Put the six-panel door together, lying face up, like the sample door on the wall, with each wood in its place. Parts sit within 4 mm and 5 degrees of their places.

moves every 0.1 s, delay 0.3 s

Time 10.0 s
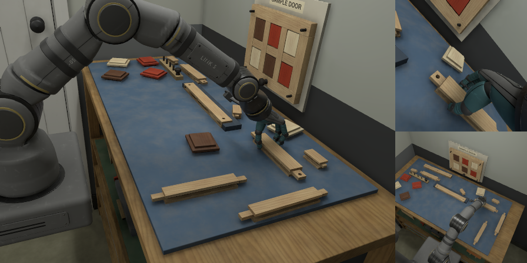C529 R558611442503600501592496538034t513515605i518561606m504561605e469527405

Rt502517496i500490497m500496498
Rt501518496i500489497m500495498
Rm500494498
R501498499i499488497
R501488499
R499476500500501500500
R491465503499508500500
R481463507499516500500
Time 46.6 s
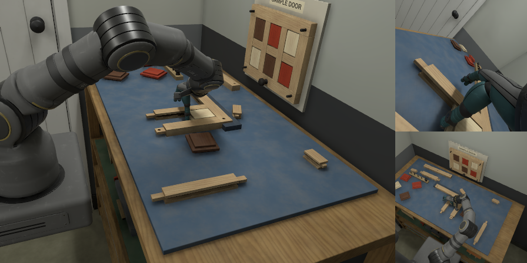C529 R498608483491597521461477589081t513490603i518588605m504589605e477535393

R552485468497526499500t500509499i500491499m500488500
R565493463496532499500t500505500i500491500m500494500
R570498460496535500500t500504500i500496500m500495500
R573501459496536500500t500503500i500499500m500499500
R573501459496536500500t500507500i500498500m500498500
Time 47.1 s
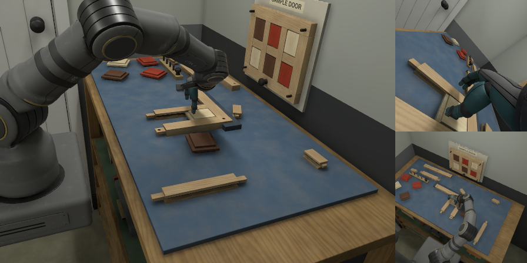C529 R508601476495598520478480596052t513508604i518573605m503572605e472529389

R574501459496536500500t500501500i500499500m500499500
R574501459496536500500t500505500i500495500m500497500
R574502459496536501500t500497500i500499500m500498500
R574502459495536501500
R574502460496536502500t500497500
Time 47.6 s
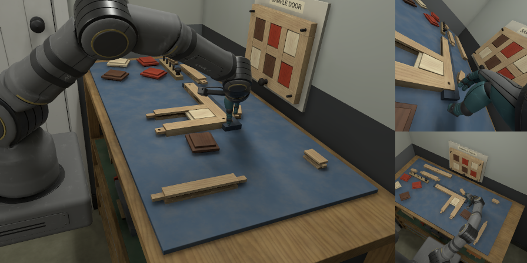C529 R536601458503599514527485595043t513513605i518568606m503570605e471527386

R574502460496536502500
R573502460496535502500
R568501463497533502500
R560502468497529501500
R545503477498522501500
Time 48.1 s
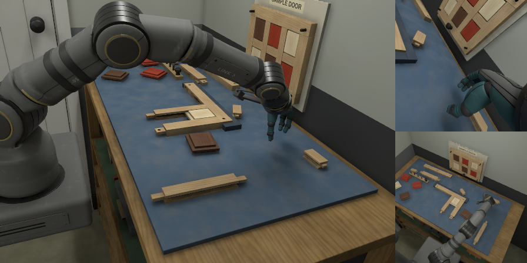C529 R565602441505600507570492571044t513511605i518567606m503568605e476533392

R531505485498515500500
R517505492499509500500
hold
hold
hold
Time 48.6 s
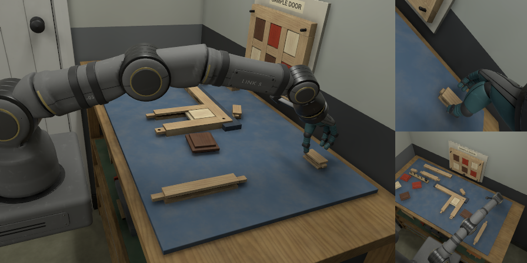C529 R585603429504600502589496545044t513511605i518567606m503568605e484551400

hold
R499509500t500503500i500497500m500497500
R499517500t500505500i500495500m500495500
R499521500t500505500i500495500m500495500
R500518500t500505500i500494500m500495500
R500512500t500504500i500494500m500495500
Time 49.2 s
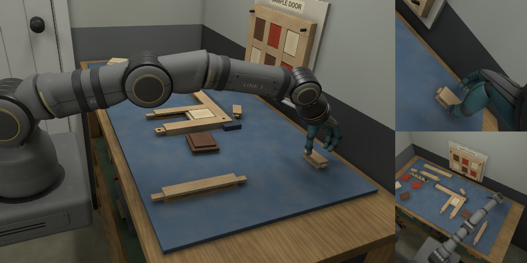C529 R586604429504600502590495542043t513511605i518567606m503567605e485555400

Rt500504500i500494500m500495500
Rt500504500i500494500m500495500
Rt500505500i500494500m500495500
Rt500505500i500494500m500495500
Rt500500499i500498500m500495500
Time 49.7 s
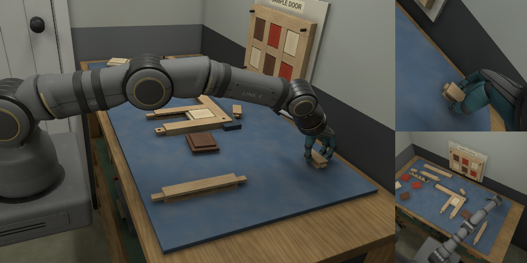C529 R586611429504600502590495542030t513518605i518559606m503560605e485556400

Rt500499500m500494500
R500500499t500506499i500495498m500499499
Rt501511498i500493498
hold
Rm500498499
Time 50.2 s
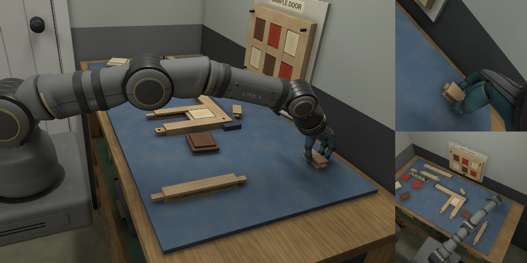C529 R586611429504600502590495542022t513519605i518554606m503553606e485556400

Rt500510498i499493498
R500493500t500511498i499492498m500497499
R500480500t501512497i499491497
R491470502500493500500t501513497m500496499
R476467505500481500500t501514496i500490497
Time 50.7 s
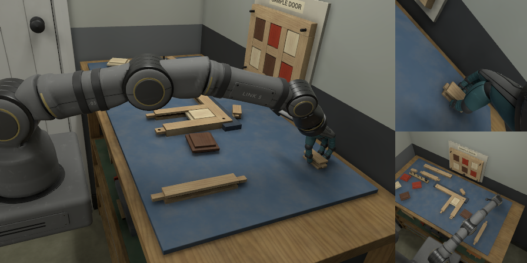C529 R586611429504600502590495542019t513522605i518553606m503554605e485556400

R459473509500468500500
R446483513500458500500
R438491515500452500500
R435496516500449500500
R434498517500448500500
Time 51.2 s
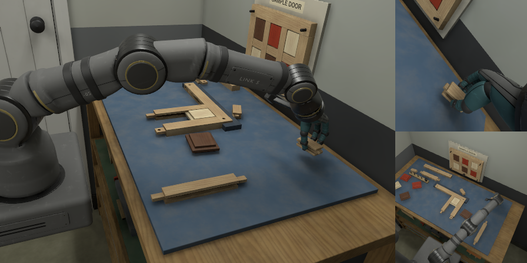C529 R581602430504600502583496556018t513522604i518552606m503554605e483546397

R434499516501448501500
R434499516501448501500
R434499516501448501500
R434499516500448501500t502514496i499490497m500495498
R434500515500448501500
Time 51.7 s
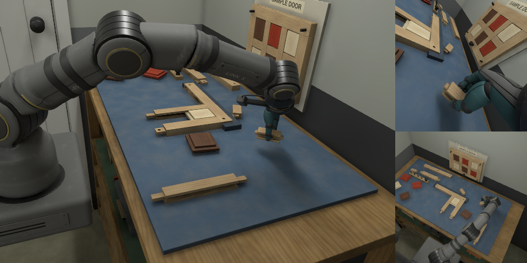C529 R556600437502600503530496595018t512522604i519552606m503554605e477536387

R435500515500448501500
R435500515500448501500
R435499515500448501500
R434500516500448501500
R435500515500448501500
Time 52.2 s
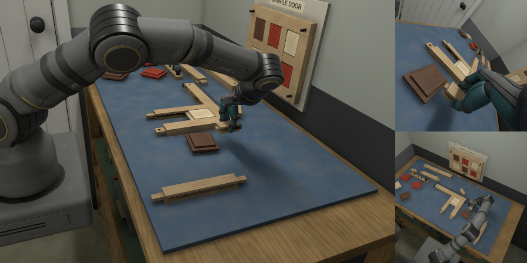C529 R528600445499600504455496589018t513522604i518552606m503554605e476533387

R434500516500448501500
R435499515499448501500
R435499515499449501500e489491527
R436500515500449501500e488492528
R437501515500451501500e488493528
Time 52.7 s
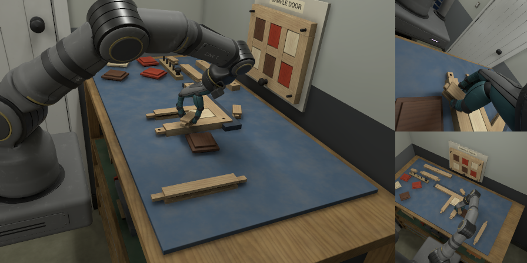C529 R502600452496600502407496537018t513522604i518552606m503554605e474531393

R447508513500457500500e492499525
R462520511500468500500
R478528507500480500500
R491530505
R498523502500496500500
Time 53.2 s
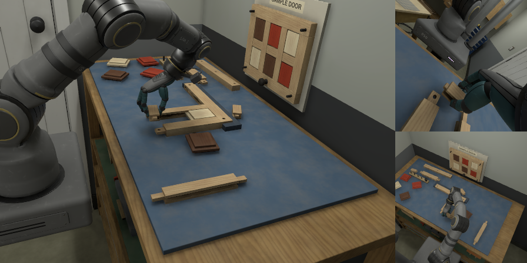C529 R478601459496600499404496472018t513522604i518552606m503554605e470528404

hold
hold
hold
R501500499
hold
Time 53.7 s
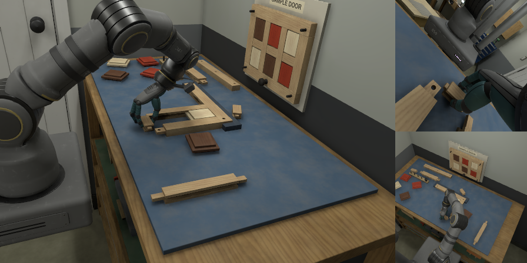C529 R474611461496600498409496460018t513522604i518552606m503554605e472533409

hold
R501500501
R502500502
R504500502500499500500
R505500502
R506500502
R507500502
R507500503
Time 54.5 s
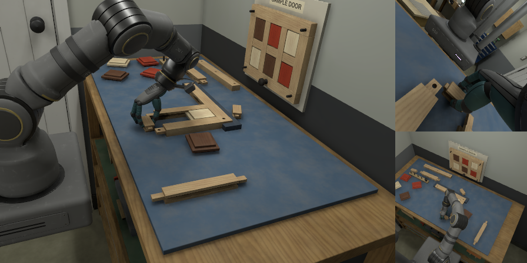C529 R475611461496600498408496460018t513522604i518552606m503554605e472533409

R507500503
R506500503
R506500502
R507500502
R507500502
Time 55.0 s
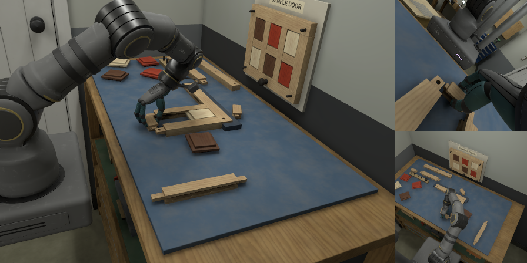C529 R477611462496600498409496459018t513522604i518552606m503554605e473535410

R507500503
R506500503
R504500502
hold
hold
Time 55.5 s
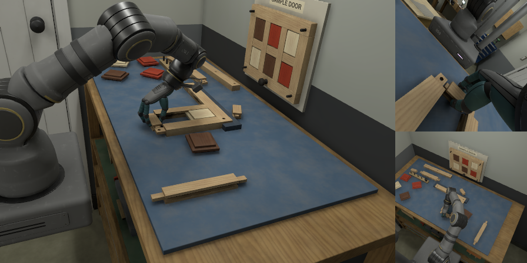C529 R479611463496600498409496459018t513522604i518552606m503554605e474536411

hold
R506500502t501511497i499492497m501496498
R511500504t500504499i500497499m500499499
R516500506t500499500i500501500m500501500
R518499507501500499500t500499500i500502500m500502500
R519498507503500494500t500498500i500502500m500502500
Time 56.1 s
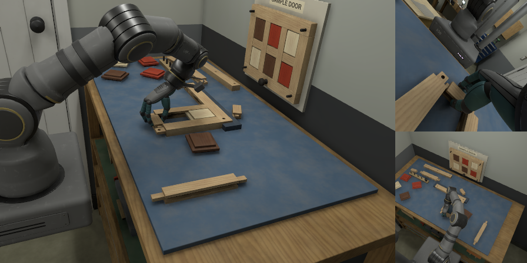C529 R481611464496600498409496459018t513522604i518552606m503554605e474537412

R520498508506500488500t500498500i500502500m500503500
R519497508508500483500t500494500i500507500m500506500
R519496508509500481500t500490500i500513500m500511500
R517495507510500480500t500492500i500512499
R517495507510500480500i499507499m500507500
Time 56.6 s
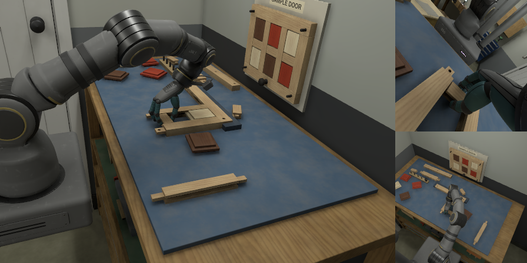C529 R488611466501600500409501459023t513520604i518555606m503556605e475540414

R519495508509500483500t500499500
R523497509507500487500m500502500
R523498510504500492500i500499500
R521499509m500500501
R515499506m500499500
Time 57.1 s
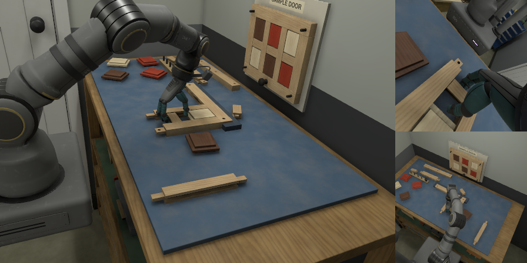C529 R496609470528595512413530461044t512511604i518568605m503567605e471532411

hold
hold
hold
hold
R496490498t500499500i500501500m500501500
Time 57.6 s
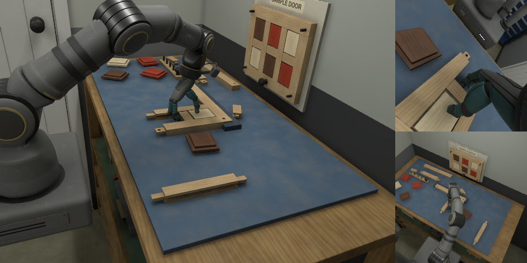C529 R504608473534593515415537462044t512511605i518567605m503568605e472534413

R494480493500503501500
R499475476499513503500
R509478456498526506500
R519487438497537510500
R524494428498544512500
R526499424499547514500
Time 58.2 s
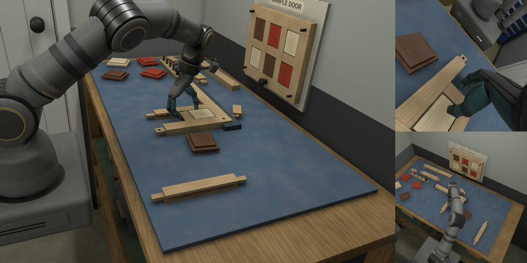C529 R503604471534593514414537465045t512511605i518568605m503568605e470531411

R527501422501549514500
R527502421503549513500
R527503420505549512500
R527503420506549512500
R526502420508548511500
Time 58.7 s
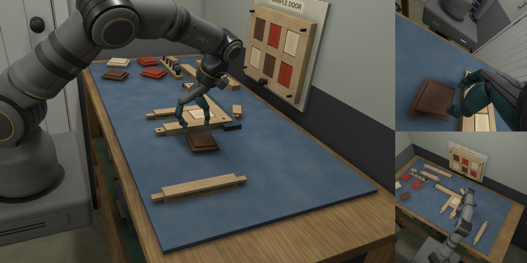C529 R510601443522598496404522519045t512511605i518568605m503568605e470526394

R524502425508545509500
R521503433508540507500
R516504449506530505500
R512505464505521503500
R507504480503512501500
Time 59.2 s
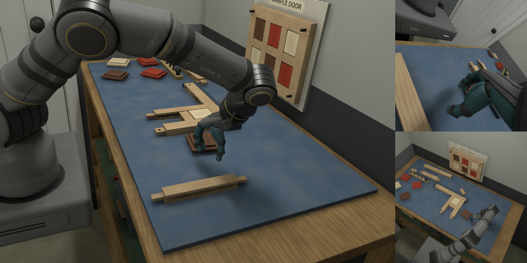C529 R518602415504600496431505572045t512511605i518568605m503568605e467525376

hold
R501501497500502500500
hold
hold
hold
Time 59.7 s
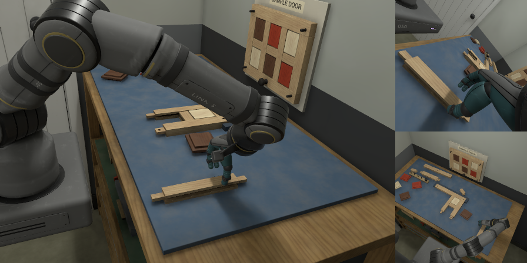C529 R523604397499600504461496592045t512511605i518568605m503568605e465527369

hold
hold
R500500501
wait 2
R500509502t500505500i500495500m500495500
R500517502
R500521502t500505500m500495500
R501518501t500505500i500496500m500495500
R500512500t500504500i500496500m500495500
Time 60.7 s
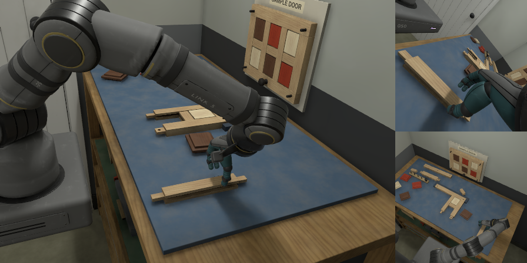C529 R523604397499600504461496592045t512511605i518568605m503568605e465527369

Rt500504500i500496500m500495500
Rt500504500i500496500m500495500
Rt500504500i500496500m500495500
Rt500505500i500496500m500495500
Rt500499500i500496500m500495500
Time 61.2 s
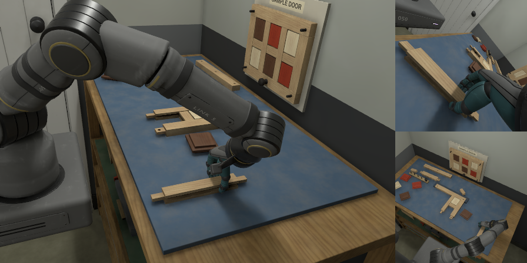C529 R523611398498600504461496592029t513518605i518560605m503559605e467529368

Ri500496501m500501500
Rm500501500
Ri500495500
Rt501508498i500497498m500497499
Rt501509498i500496498m500496499
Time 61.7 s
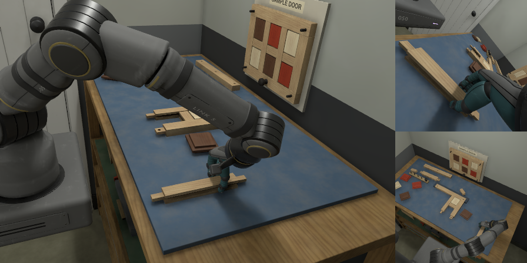C529 R523611398499600504461496592022t512520605i518555605m503554606e467529368

Rt501510498m500496499
Ri500495498m500497499
R501498500t500509498i500494498m500496499
R501490500t500510498
R500481500t501512497i499494498m500495498
R500471500
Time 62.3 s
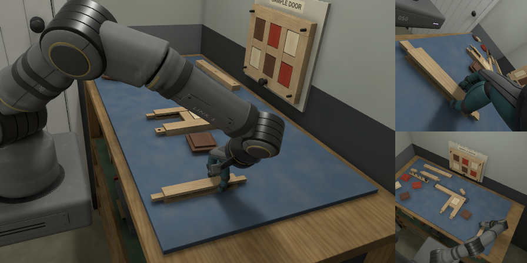C529 R523611397499600504461496592019t513522604i518553605m503554605e467529368

R500466501t501513497i499492498
R500469501t501514496m501495498
R500476501t501515496i500490497m501494498
R500486500
R500493500
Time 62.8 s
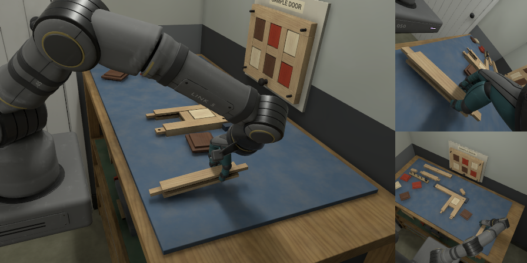C529 R523602397499600504461496592018t513523604i517553605m503553605e465526369

hold
hold
hold
hold
B500505500
B500513500
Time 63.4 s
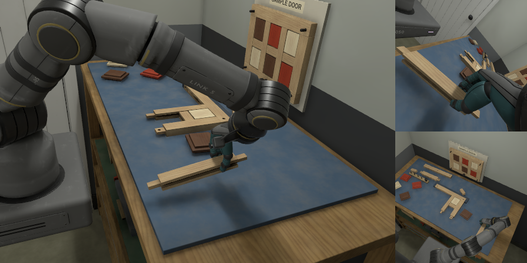C529 R523597398499600504461496592018t513523604i517552605m504553605e463524370

B500524500
B500533500
B500542501
B500549501
B500556501
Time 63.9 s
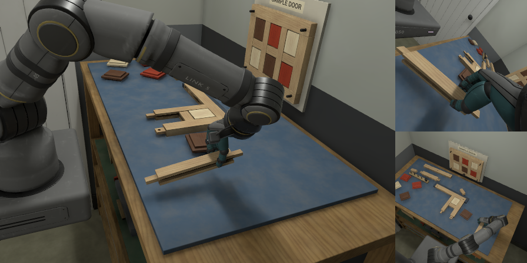C529 R520598403498600504461496592018t513523604i517552605m504553605e461524374

B500562500
B500567500
Rt500515496i500491497 B500570500
B500572501
B501572501
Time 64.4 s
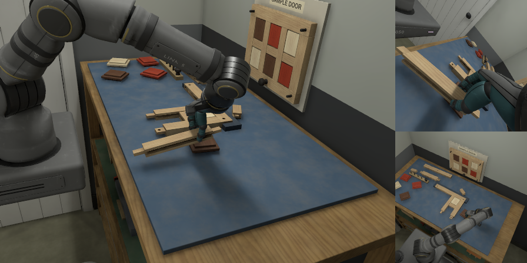C529 R509598430499600504461496592018t513523604i517552605m504553605e451524398

B501571501
B500568501
B500565501
B500560500
B500553500
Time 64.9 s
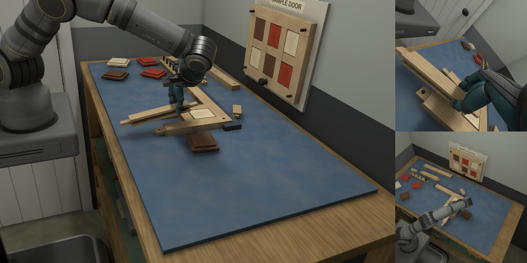C529 R494598464499600504461496592018t513523604i518553605m504553605e436524433

B500545500
B500537501
B500528500
B500519500
B500509500
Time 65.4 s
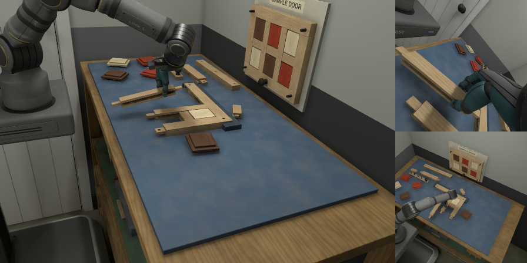C529 R482597490499600504461496592018t513523604i518553605m504553605e424524460

hold
Rm500493497
hold
hold
R510501508
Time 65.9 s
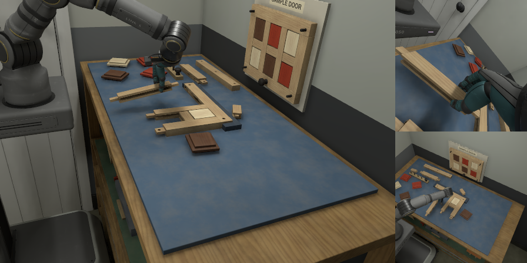C529 R480597496499600504461496592018t513523604i518553605m504553605e421524468

R521503516
R528513522
R527523522
R519531515500500500500
R511533508
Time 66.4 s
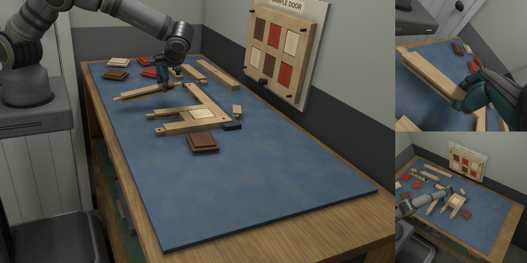C529 R483598499498600504460496592018t513523604i518552605m504553605e423526468

R507526504
R507518504
hold
hold
hold
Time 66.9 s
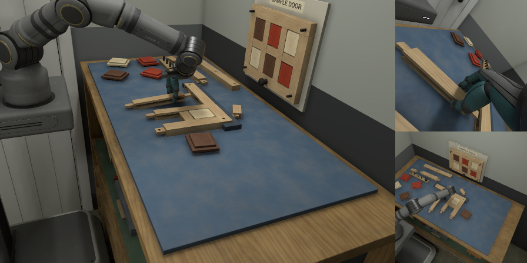C529 R490609503498600504460496592018t513523604i518552605m504553605e431536470

hold
R501500500
R501501500i500493498m500492497
R502501501
R503501502
R505501502
R506501503
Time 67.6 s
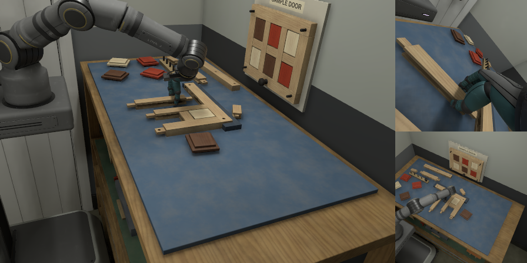C529 R491611504498600504460496592018t513523604i518552605m504553605e433538471

R507501503
R507501503
R507501503
R507501503
R507501504
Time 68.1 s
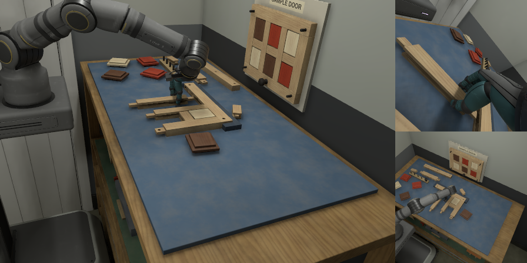C529 R493611505498600504460496592018t513523604i518552605m504553605e434539471

R507501504
R508501503
R507501503
R508501503500499500500
R508501503
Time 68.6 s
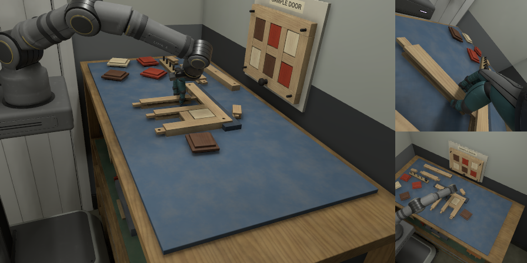C529 R495611506498600504460496592018t513523604i518552605m504553605e436542473

R507501503
R507501503
R507501503500499500500
R507501503
R507501502
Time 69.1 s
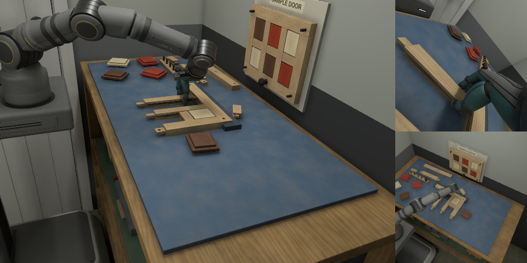C529 R498611507498600504459496591018t513523604i518552605m504553605e438545474

R505501502
R504501501
R503501501m500491496
hold
R501500500
